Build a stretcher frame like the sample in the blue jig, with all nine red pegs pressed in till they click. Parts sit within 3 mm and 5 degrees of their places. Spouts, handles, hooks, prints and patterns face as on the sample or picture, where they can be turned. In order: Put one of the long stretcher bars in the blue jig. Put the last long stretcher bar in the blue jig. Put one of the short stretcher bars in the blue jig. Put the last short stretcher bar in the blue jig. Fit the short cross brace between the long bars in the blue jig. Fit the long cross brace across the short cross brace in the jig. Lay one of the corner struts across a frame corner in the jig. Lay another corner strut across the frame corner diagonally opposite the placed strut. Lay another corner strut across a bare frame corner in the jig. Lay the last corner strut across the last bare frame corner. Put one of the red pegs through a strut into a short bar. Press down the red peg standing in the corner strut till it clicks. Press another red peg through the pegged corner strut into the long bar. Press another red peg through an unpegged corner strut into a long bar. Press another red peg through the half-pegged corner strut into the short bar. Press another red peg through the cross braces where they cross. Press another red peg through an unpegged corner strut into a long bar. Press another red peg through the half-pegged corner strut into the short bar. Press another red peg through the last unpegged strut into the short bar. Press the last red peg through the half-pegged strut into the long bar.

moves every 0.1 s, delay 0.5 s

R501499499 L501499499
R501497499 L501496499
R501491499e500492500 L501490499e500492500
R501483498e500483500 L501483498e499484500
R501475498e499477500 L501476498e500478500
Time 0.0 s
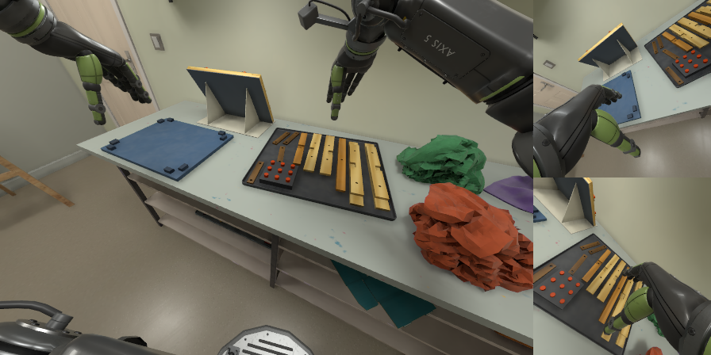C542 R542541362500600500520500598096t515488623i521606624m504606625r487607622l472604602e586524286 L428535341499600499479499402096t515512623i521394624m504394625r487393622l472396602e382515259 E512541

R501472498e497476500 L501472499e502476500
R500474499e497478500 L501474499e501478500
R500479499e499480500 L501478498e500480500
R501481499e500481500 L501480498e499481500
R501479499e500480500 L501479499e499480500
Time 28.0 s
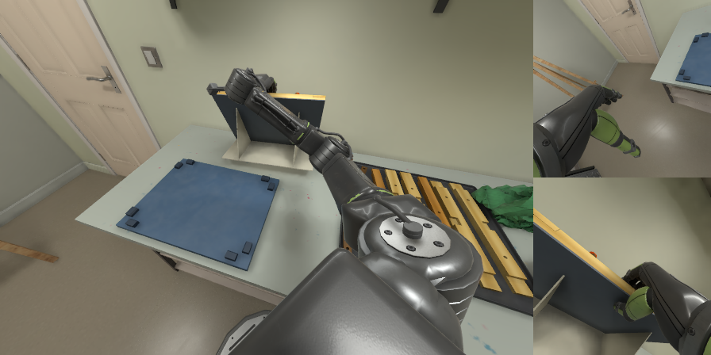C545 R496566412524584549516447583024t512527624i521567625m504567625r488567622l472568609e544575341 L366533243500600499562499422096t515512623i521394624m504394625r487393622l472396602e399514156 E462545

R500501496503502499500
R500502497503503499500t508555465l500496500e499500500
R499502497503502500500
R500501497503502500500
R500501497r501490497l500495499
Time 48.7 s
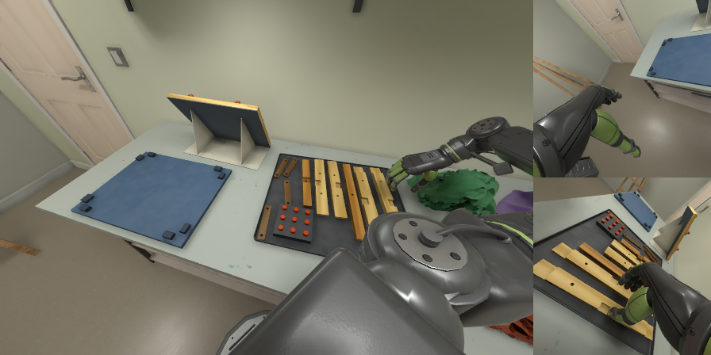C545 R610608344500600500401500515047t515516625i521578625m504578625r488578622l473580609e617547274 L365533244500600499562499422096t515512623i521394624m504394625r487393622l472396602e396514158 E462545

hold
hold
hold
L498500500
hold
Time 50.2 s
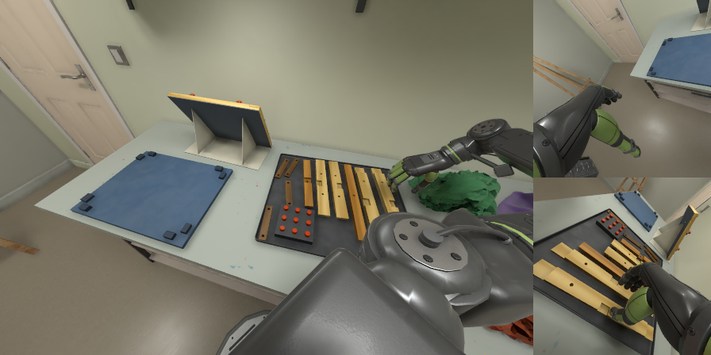C545 R612609343500600500401500515047t515516625i521578625m504578625r488578622l473580609e619547273 L366533244500600499562499422096t515512623i521394624m504394625r487393622l472396602e399514157 E462545

R500525498
R499516499
R499509500t500507500i500495500m500495500r500495500l500494500
R499504500
R499501500m500495500r500495500l500495500
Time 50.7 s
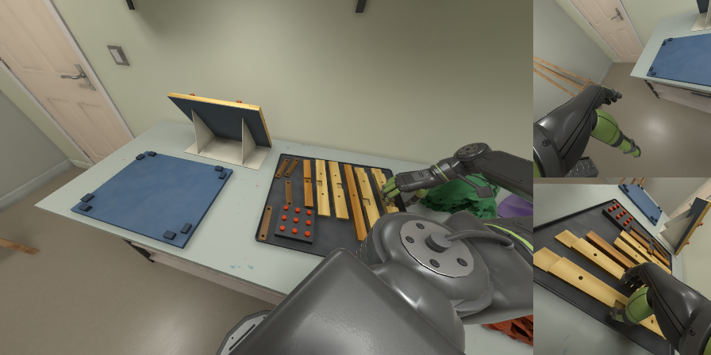C545 R612626340500600500401500516047t515516625i521578625m504578625r488578622l473580609e619552273 L366533244500600499562499422096t515512623i521394624m504394625r487393622l472396602e399514157 E462545

R499500500t500501500i500496500m500495500r500495500l500495500
Rt500506499i500499500m500499500l500497500
Rt501516496i499494499m500497499r500498500
Rt502526493i499490498m500496498r500497499
Rt502526492i499489498m500494498 L499500501
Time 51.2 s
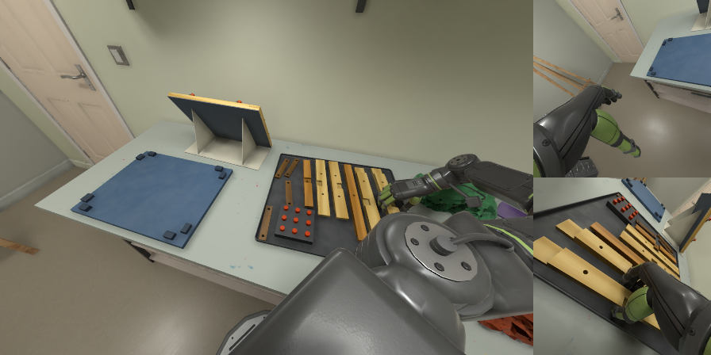C545 R612633340500600500401500516038t515521625i521574625m504574625r488574622l473575609e619556274 L366533244500600499562499422096t515512623i521394624m504394625r487393622l472396602e399514157 E462545

R499499501500501500500t502526493i500487498m500492498r500496499l500498500
Rt502525493i500487497
hold
R499498500t501525493
R499493500 L499500497500498500500
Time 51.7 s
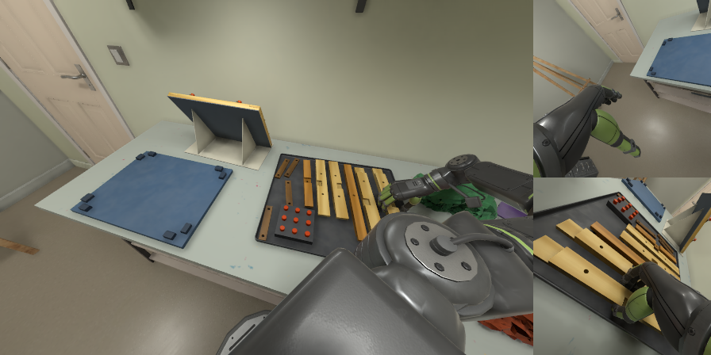C545 R612633340500600500401500516035t515523624i521573625m504573625r488572622l473572609e619556274 L366533244500600499562499422096t515512623i521394624m504394625r487393622l472396602e399514157 E462545

R498486500 L499500493500496500500
R493477500501498499500 L499500487500493500500
R484471499501496499500 L500501482500490500500
R468474497500492500500 L501501476500487500500
R453481495500488500500 L501501472500484499500
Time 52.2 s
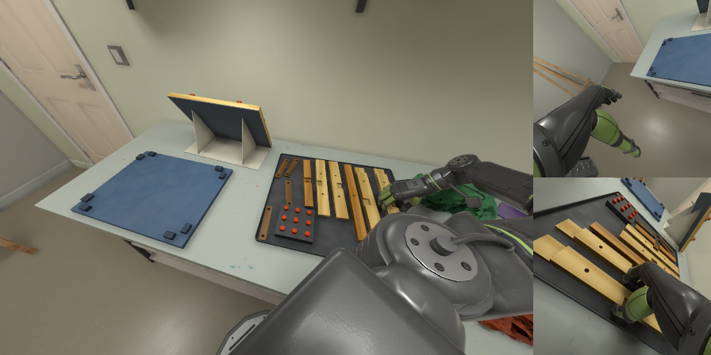C545 R612632340500600500401500517034t516523624i521573625m503573625r487572622l473570609e619556274 L366533244500600499562499422096t515512623i521394624m504394625r487393622l472396602e399514157 E462545

R445487495501486500500e499489503 L501500470500483499500
R443491495501486500500e499491506 L501500470500483500500
R442494495500486501500 L502500470499483500500
R443496496500486501500t500525493 L502499472499483500500
R443500495500486500500 L502501475499486499500
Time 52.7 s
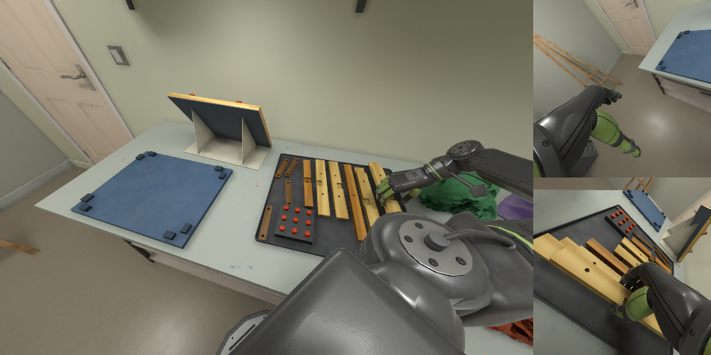C545 R603621339500600500400500508034t516523624i521573625m503573625r487572622l473570609e619551271 L367533234500600500575500434096t515512623i521394624m504394625r487393622l472396602e400517152 E462545

R443499495501485500500 L502500480499488499500e509502490
R443499495501485501500 L500500486499492500500e511497492
R444499495500486501500 L500500491499495500500e510495494
R443499495500486501500 L500500496e506497496
R443499495500486501500 L499499500500499500500
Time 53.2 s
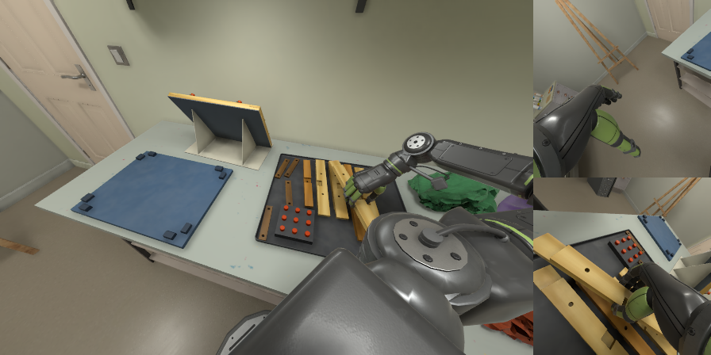C545 R573618336500600501402501482034t516523624i521573625m503573625r487572622l473570609e619548275 L369533218500600500592500461096t515512623i521394624m504394625r487393622l472396602e403523145 E462545

R443499495501486501500 L499500501
R443499495501485500500t499525492
R443499495500485500500
R443499494500486501500
R444499494501486501500
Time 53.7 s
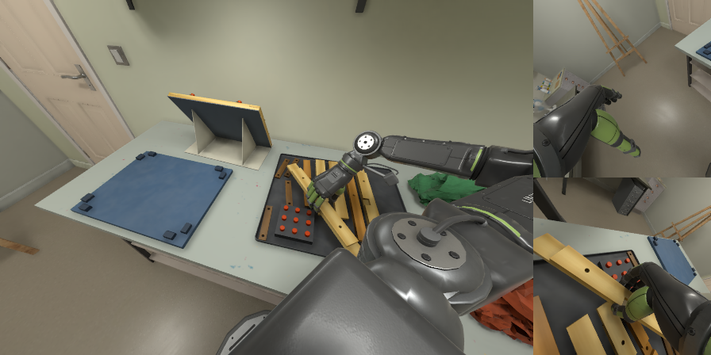C545 R543618333500600502410500456034t515523624i521573625m503573625r487572622l473570609e615549293 L369533212501600499596499471096t515512623i521394624m504394625r487393622l472396602e407523141 E462545

R444499494501486501500
R444499495500486501500e449509539
R444499495500486501500e445505535
R444499494501485501500e441505530
R444499494501485501500e439507524
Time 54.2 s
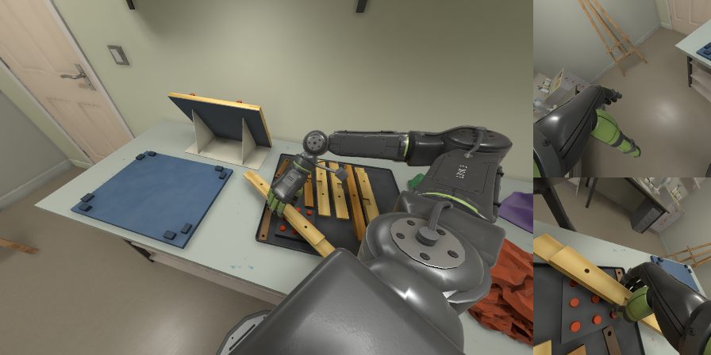C545 R513618329499600502425501434034t515523624i521573625m503573625r487572622l473570609e600555318 L369533212500600499596499471096t515512623i521394624m504394625r487393622l472396602e407523141 E462545

R444499494500486501500e436505519
R445499494500486501500
R449499494500486501500
R454498494500488502500
R463499495501490501500
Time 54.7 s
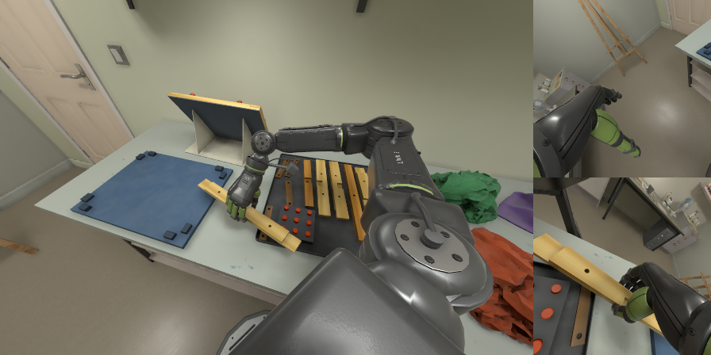C545 R483618326498600503446501416034t515523624i521573625m503573625r487572622l473570609e571559338 L369533212501600499596499471096t515512623i521394624m504394625r487393622l472396602e408523141 E462545

R472499496501493501500
R480498498501495501500
R487499499500496501500e484499497
R492498499500497501500e489497498
R495499499
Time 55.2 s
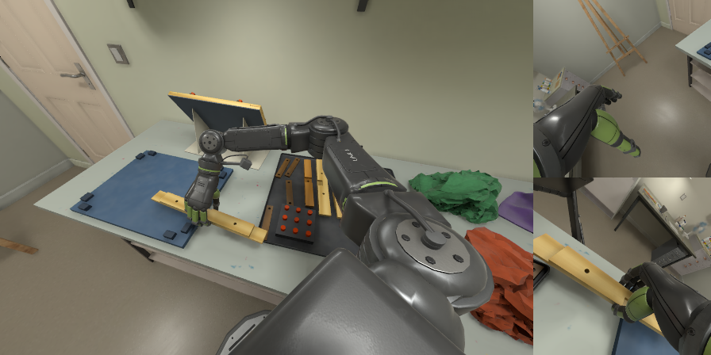C545 R456617323496600501468500405034t514523624i521573625m503573625r487573622l473570609e539562344 L369533212501600499596499471096t515512623i521394624m504394625r487393622l472396602e408523141 E462545

R499499500501500501500
R501499500
R502498500500500501500
hold
hold
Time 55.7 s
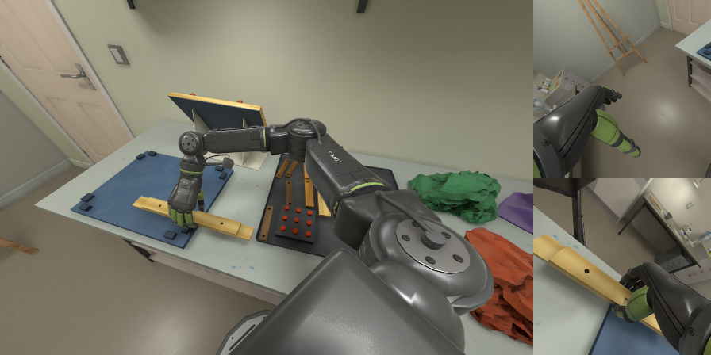C545 R447618322495600502476500403034t514523624i521573625m503573625r487573622l473570609e526563342 L370533212501600499596499471096t515512623i521394624m504394625r487393622l472396602e408523141 E462545

hold
R502499499 L502498500
R503499499 L503497500
hold
hold
hold
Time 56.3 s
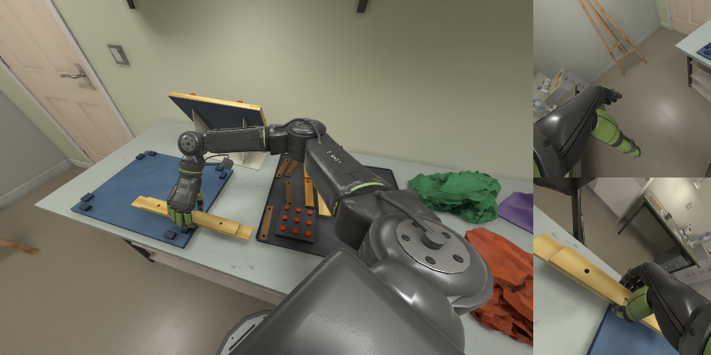C545 R447618322495600502476501403034t514523624i521573625m503573625r487573622l473570609e526563342 L370533212501600499596499471096t515512623i521394624m504394625r487393622l472396602e408523141 E462545

hold
B504503500
B512508499
R500499500 B523516499
B534523498
B543529498
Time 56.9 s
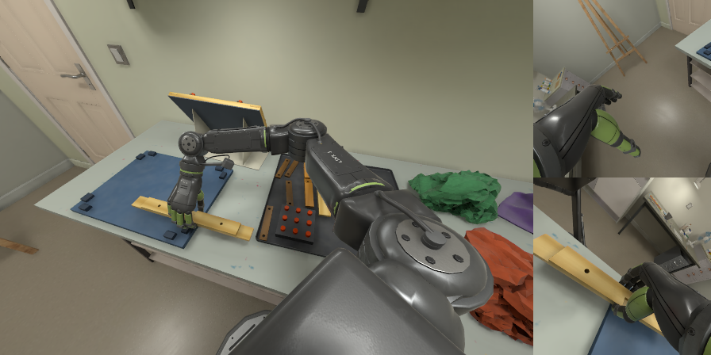C545 R447618322495600502476501403034t514523624i521573625m503573625r487573622l473570609e526563342 L370533212501600499596499471096t515512623i521394624m504394625r487393622l472396602e408523141 E462545

B549533498
L498500500 B552535498
B553536497
B551534497
B546531497
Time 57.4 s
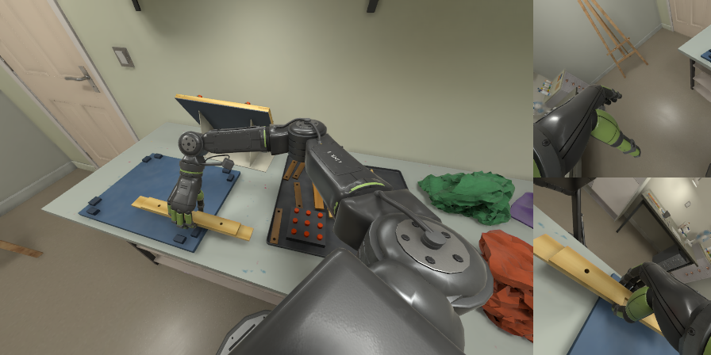C545 R446617322494600502476501403034t514523624i521573625m503573625r487573622l473570609e527563342 L369532212500600500596500472096t515512623i521394624m504394625r487393622l472396602e409523140 E462545

B539526498
Rt500524493m501492497 B530521499
B520513499
B508506499
hold
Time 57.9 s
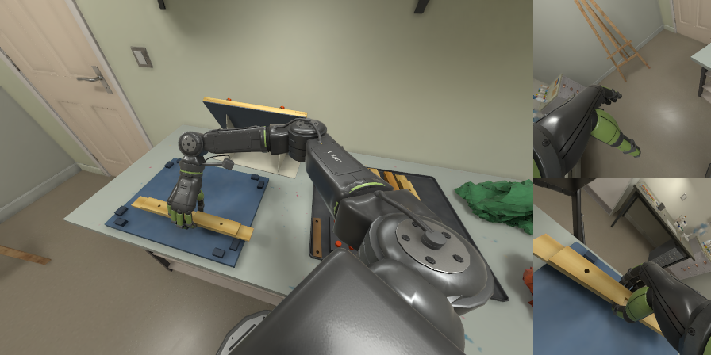C545 R447618322495600502476501403034t514523624i521573625m503573625r487573622l473570609e530563341 L370533212501600499596499471096t515512623i521394624m504394625r487393622l472396602e412523139 E462545

hold
hold
hold
hold
hold
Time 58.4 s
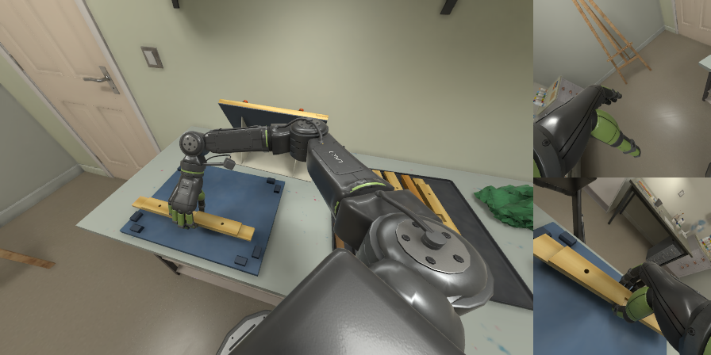C545 R448618321495600502475501403034t514523624i521573625m504573625r487573622l473570609e529562342 L371533212501600499596499471096t515512623i521394624m504394625r487393622l472396602e410523140 E462545

hold
hold
hold
hold
hold
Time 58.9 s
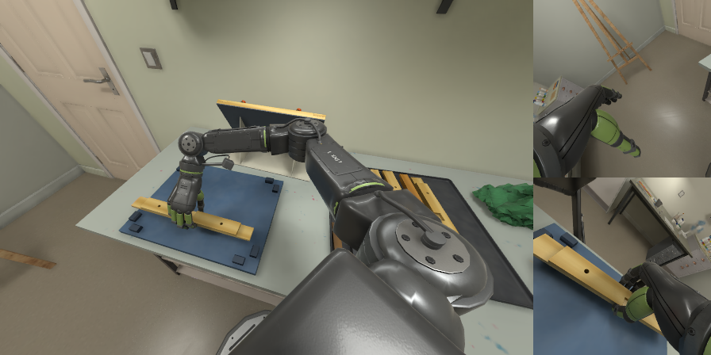C545 R447618322495600502476501403034t514523624i521573625m504573625r487573622l473570609e526563342 L370533212501600499596499471096t515512623i521394624m504394625r487393622l472396602e408523140 E462545

hold
hold
hold
R499503489
R497508479
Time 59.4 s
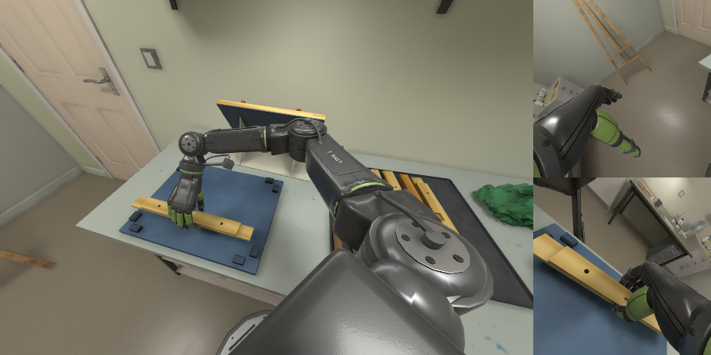C545 R447618322495600502475501403034t514523624i521573625m504573625r487573622l473570609e526563342 L370533212501600499596499471096t515512623i521394624m504394625r487393622l472396602e408523141 E462545

R497510480500500501500
R498510488
R500512495
R502513498
R504508499
R507504498
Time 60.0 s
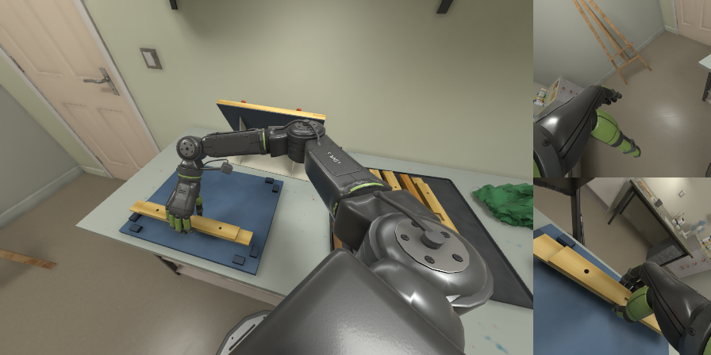C545 R446620317495600502476501403034t514523624i521573625m504573625r487573622l473570609e525564342 L370533212501600499596499471096t515512623i521394624m504394625r487393622l472396602e408523141 E462545

R506503499500500499500
R502504499500500497500
R500504498499500497500t502524493m500492498r501495499
R499503498
R499501496
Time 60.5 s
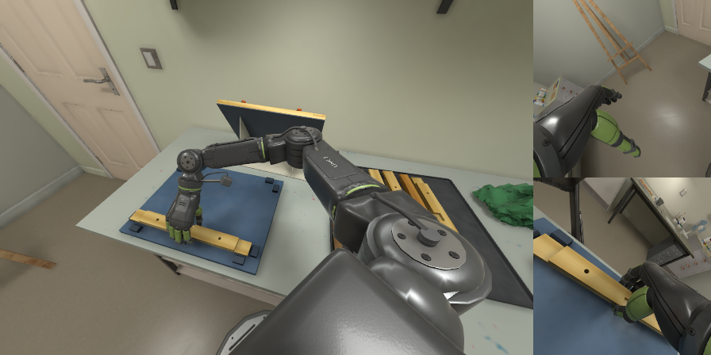C545 R446626314494600502475500403034t514523624i521573625m504573625r487573622l473570609e525567341 L370533212501600499596499471096t515512623i521394624m504394625r487393622l472396602e408523141 E462545

R499499495500500500500
hold
hold
R500499498
hold
